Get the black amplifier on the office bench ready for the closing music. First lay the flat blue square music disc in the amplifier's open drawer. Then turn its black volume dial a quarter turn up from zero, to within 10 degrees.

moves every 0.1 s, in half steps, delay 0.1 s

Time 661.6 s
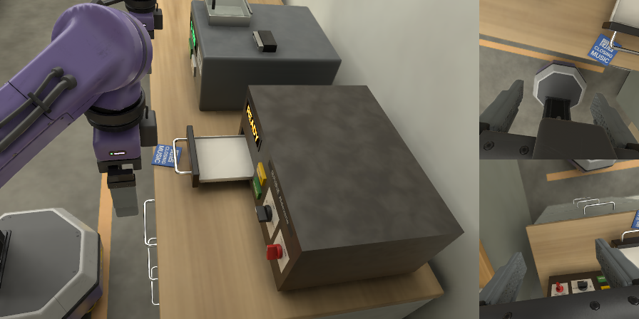C548 R473606328500600500478500597094e418585276 L459628439500600500523500403094e390536468

hold
Le505508519
Le511520548
Le520536575
Le524548588
L500500502e526558590
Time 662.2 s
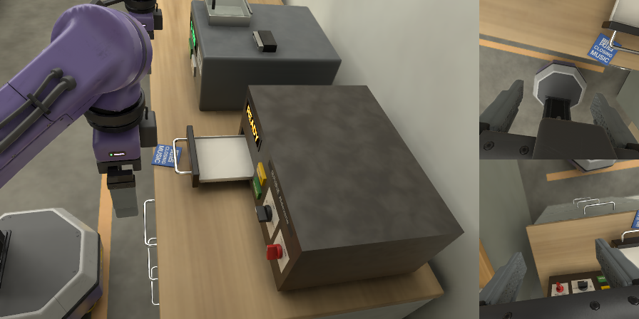C548 R473606328500600500478500597094e418585275 L459628439500600500522500402094e391538473

L502504498500500498500e526558576
L506514489501502496500e524544546
L512530475501506490500e524530516
L516552458500512484500
L522570443501516480500
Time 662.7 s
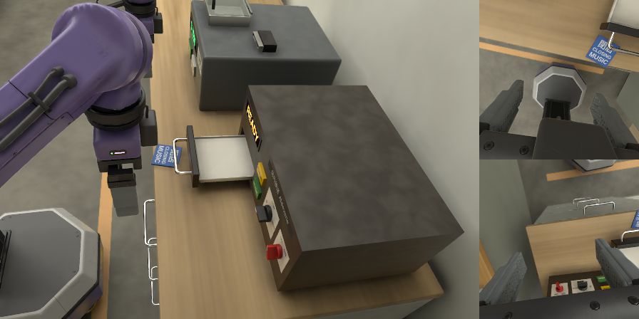C548 R473606329500600500478500597094e418584275 L460631437502600500521500402094e396547486

L528588431501520476500
L533598426502522472500
L537604424502522470500e551528437
L537608424502522468500e550532430
L538608429501522468500
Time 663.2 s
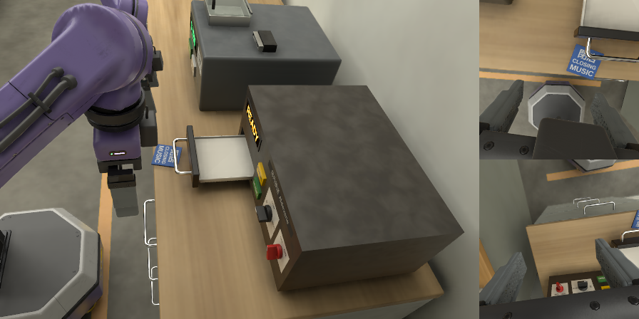C548 R473606328500600500478500597094e418584275 L467651422521598501506499400094e407553475

L539606435500522470500
L538598445502520474500
L537590455501516482500e538546433
L531578468500510488500e533552454
L527564480e529554478
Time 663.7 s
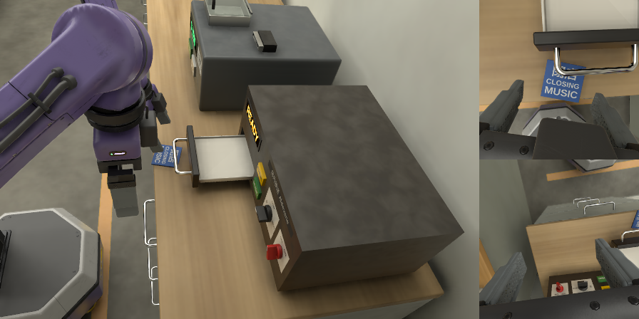C548 R473606328500600500478500597094e418585276 L474668412535594498495500400094e414560462

L521550491e522546489
L517534496500500498500e515532494
hold
hold
hold
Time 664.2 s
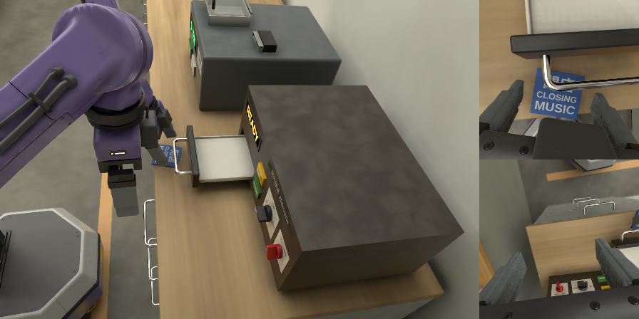C548 R473606328500600500478500597094e418585276 L477677410537593498493500400094e418568459

hold
L500508502
L500516502
L500522502
L500524500
L500520500
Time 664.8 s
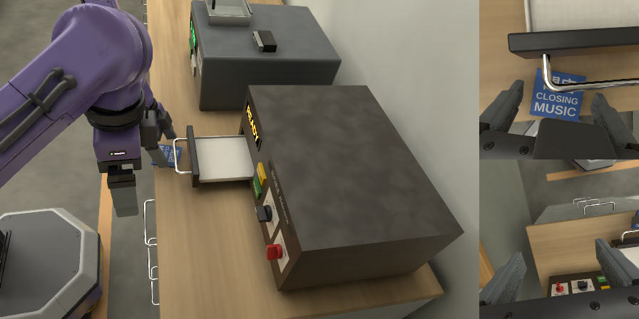C548 R473606328500600500478500597094e418585275 L477679410537593498493500400094e419569458

L500518500
hold
L500508502
hold
L500502502500498500500
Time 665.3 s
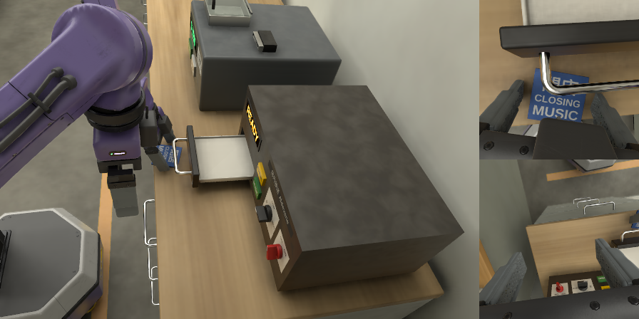C548 R473605328500600500478500597094e418585275 L477682410538593497493500400094e419571457

hold
L500502500500498500469
hold
L500502500
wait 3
R504504501494488499500 L494498517
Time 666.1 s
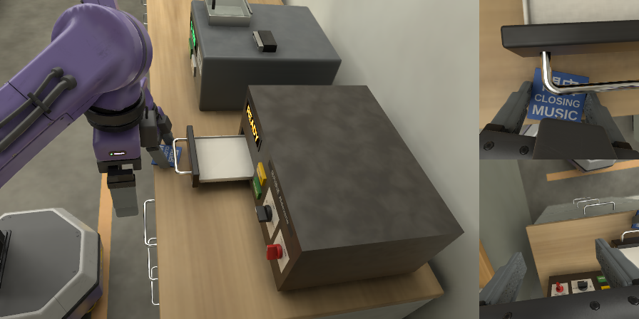C548 R473606328500600500478500597094e418585275 L477682410538593498494500400073e419571457

R508510501486474498500 L487494537
R516520502474452496500 L477486565e484468544
R520526503462436497500 L470472585500498500500e476456559
R528532504452424495500 L470444585500494500500e464442566
R532536502442420496500 L476414567500490500500e453430560
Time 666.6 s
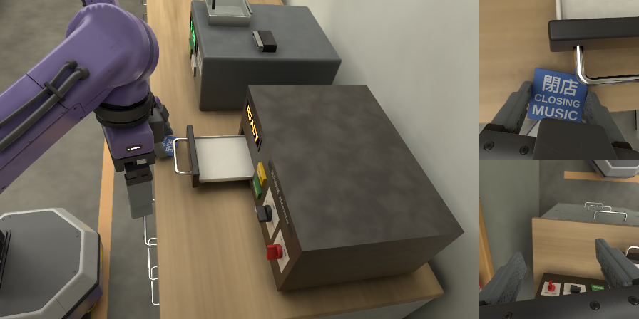C548 R476609329504598483449517585094e421582278 L473678422538592498495500400073e416564465

R536538501434418497500 L497390536500486502500e453434546
R541540498430420498500 L520380505502486502500e462450529
R543538498423424501500 L556400478502486502500
R545538498421428503491 L585428457502486500500
R548538501417432504500 L609462445500486500500
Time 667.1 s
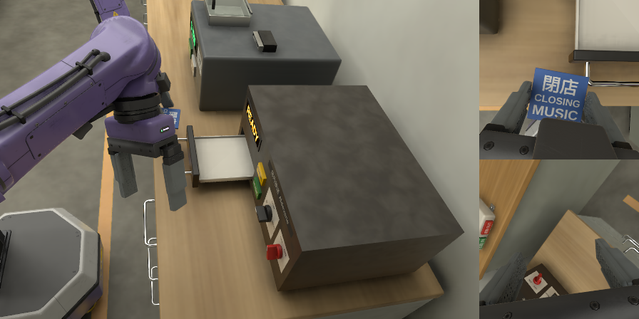C548 R483617329522584450418544537092e426576284 L477659424537593502503500400073e410556470

R548540501414436506491 L620482438498486500500
R550538503412438510500 L624494435498486500500e552588429
R548538507411442512490 L624500435498486498500e550604418
R549538511411444514500 L618516440500488498500
R547540513413446516493 L607536446500488498500
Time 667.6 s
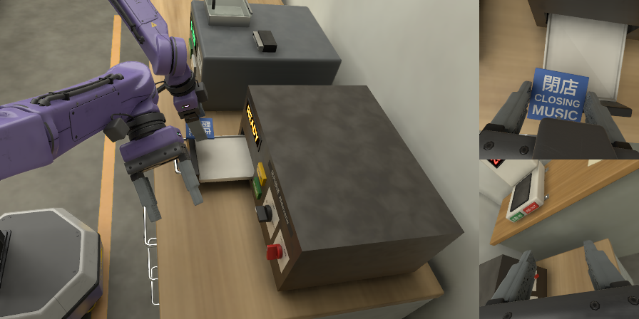C548 R493624329546547424413541472065e434568298 L500656412536593505513500401073e418569458

R542538514421452517500 L579556459
R538534515429458516500 L551566471
R528526514445468515500 L525562483
R520518513460478511500 L511550493
R511510510477486507500 L504532499
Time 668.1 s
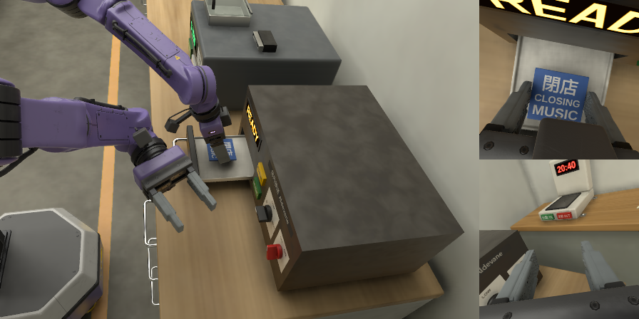C548 R501631331566515426425508435059e441566314 L513667406536593507518500402073e422592442

R505504505490494503497 L502516500500498498500
R502502500496498501500
hold
hold
hold
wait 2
